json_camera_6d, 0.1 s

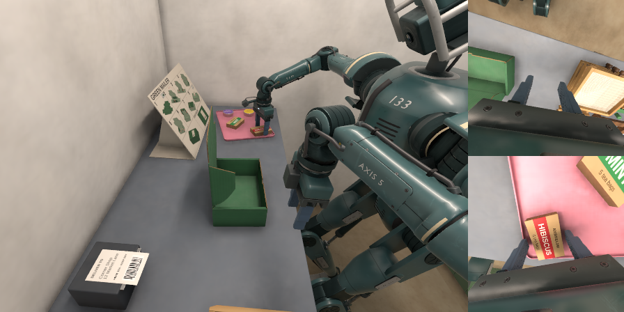R 130 -130 1196, -1 81 59, -38 -54 75, 73. L 131 118 532, -11 81 58, 0 58 -81, 50. Base. Camera 615, 2 -81 -58
{"right": {"position": [0.130, -0.130, 1.196], "rotation": [-0.923, 0.218, -0.316, -0.384, -0.543, 0.747], "gripper": 0.073}, "left": {"position": [0.131, 0.118, 0.532], "rotation": [0.994, 0.089, 0.066, 0.001, 0.583, -0.812], "gripper": 0.050}, "base": [0.000, 0.000, 0.000]}

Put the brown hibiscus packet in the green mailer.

{"right": {"position": [0.130, -0.131, 1.196], "rotation": [-0.923, 0.218, -0.316, -0.384, -0.543, 0.747], "gripper": 0.070}, "left": {"position": [0.131, 0.118, 0.532], "rotation": [0.994, 0.089, 0.066, 0.001, 0.583, -0.812], "gripper": 0.050}, "base": [0.000, 0.000, 0.000]}
